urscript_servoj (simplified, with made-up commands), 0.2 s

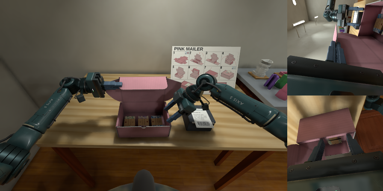R joints 57 40 -59 90 -87 75 -53, 494 -112 102, -2 58 -81, -100 -4 0, 60. L joints 43 29 -29 70 -52 76 0, 545 102 225, 1 -100 1, 20 0 -98, 2. Torso joints 395. Base. Head 0 40. Camera 113 0 533, 76 0 -64, 0 -100 0
right: servoj([0.9883, 0.7016, -1.0329, 1.5686, -1.5200, 1.3039, -0.9331])
right: rq_move(117)
left: servoj([0.7577, 0.5026, -0.5108, 1.2245, -0.9012, 1.3221, -0.0071])
left: rq_move(250)
set_torso([0.395])
set_base([0.000, 0.000, 0.0000])
set_head([0.0009, 0.7008])

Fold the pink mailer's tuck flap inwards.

right: servoj([0.9842, 0.6986, -1.0398, 1.5630, -1.5290, 1.3020, -0.9355])
left: servoj([0.7548, 0.4638, -0.4754, 1.1613, -0.9406, 1.3670, -0.3219])
left: rq_move(255)
set_base([0.000, 0.000, 0.0001])
set_head([0.0021, 0.7007])
